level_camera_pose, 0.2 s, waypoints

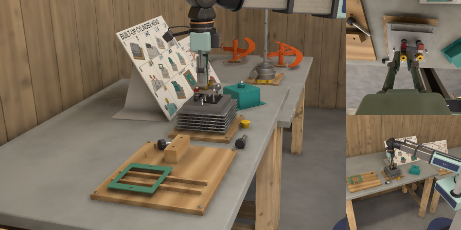R 68 312 1215, 0 100 0, 24 0 97, 16. Base. Camera 446, -1 32 95, 100 4 0
R517578554500600500524500597016 B500500500

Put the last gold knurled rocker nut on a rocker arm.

R517579554500600500573500568000
